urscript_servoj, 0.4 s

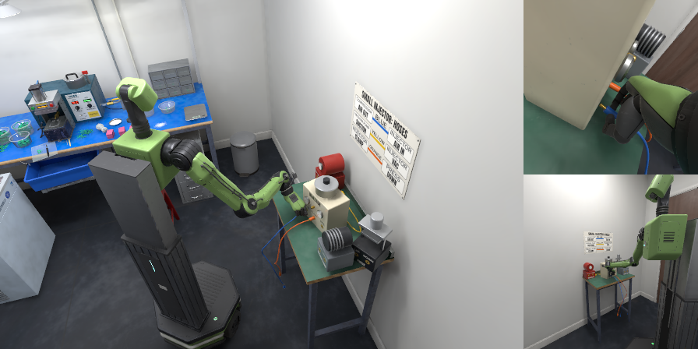R joints 3 39 79 -96 122, 359 -558 835, 11 -14 -98, -58 -81 5, 2, tips 19 35 106, 18 58 108, 7 45 62, -10 44 56. Torso joints 790. Base. Camera -772 -933 2131, 68 35 -65, 40 -91 -7
servoj([0.0439, 0.6829, 1.3774, -1.6791, 2.1230])
rq_move(250)
set_thumb([0.019, 0.035, 0.106])
set_index([0.018, 0.058, 0.108])
set_middle([0.007, 0.045, 0.062])
set_ring([-0.010, 0.044, 0.056])
set_torso([0.790])
set_base([0.000, 0.000, 0.0000])

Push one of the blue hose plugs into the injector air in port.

servoj([0.0339, 0.6832, 1.3646, -1.6589, 2.1289])
rq_move(255)
set_thumb([0.020, 0.044, 0.102])
set_index([0.020, 0.047, 0.101])
set_middle([0.007, 0.046, 0.062])
set_ring([-0.010, 0.044, 0.055])
